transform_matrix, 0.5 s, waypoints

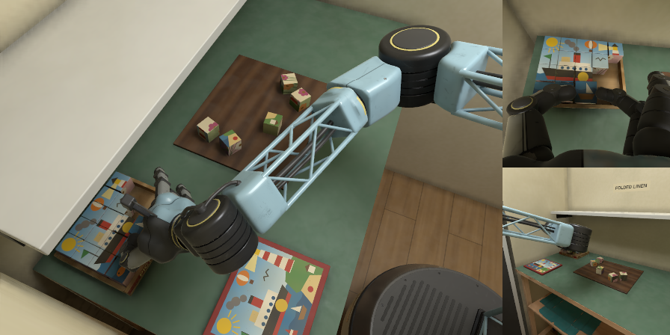R 813 348 81, 71 7 -70, 16 -98 6, 32, tips 0 -29 158, 30 111 168, 0 26 160, -30 111 167. Camera 482 459 738, 29 -45 -84, -83 -56 1
matrix: 0.686 0.164 0.709 0.813 0.158 -0.985 0.075 0.348 0.710 0.060 -0.702 0.081; gripper: 0.032; thumb: 0.000 -0.029 0.158; index: 0.030 0.111 0.168; middle: 0.000 0.026 0.160; ring: -0.030 0.111 0.167

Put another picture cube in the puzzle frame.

matrix: 0.685 0.178 0.707 0.816 0.167 -0.982 0.085 0.351 0.709 0.060 -0.702 0.056; gripper: 0.017; thumb: 0.000 -0.027 0.157; index: 0.030 0.111 0.167; middle: 0.000 0.023 0.159
